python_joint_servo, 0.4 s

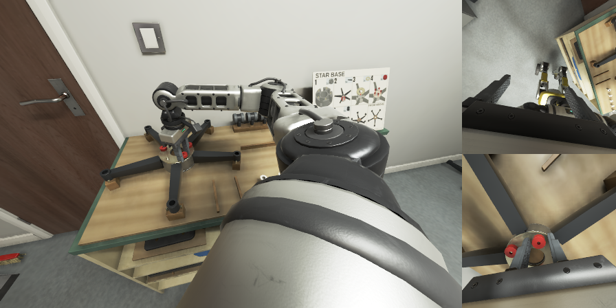R joints 69 65 -70 101 -98 93 -160, 435 -343 83, 0 0 -100, -24 97 0, 35. L joints 169 41 -124 90 -34 115 -136, 295 235 485, 0 0 -100, 0 -100 0, 110. Torso joints 373. Base. Head -60 42. Camera 82 -72 453, 37 -64 -67, -87 -50 0
right.servo_j([1.205, 1.142, -1.222, 1.755, -1.717, 1.615, -2.801])
right.gripper.move(0.035)
left.servo_j([2.952, 0.710, -2.162, 1.575, -0.602, 2.009, -2.367])
left.gripper.move(0.110)
torso.move(0.373)
base.move(0.000, 0.000, 0.000)
head.move(-1.048, 0.732)

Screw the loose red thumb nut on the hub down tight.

right.servo_j([1.192, 1.142, -1.206, 1.757, -1.721, 1.618, -2.481])
right.gripper.move(0.000)
head.move(-1.046, 0.732)
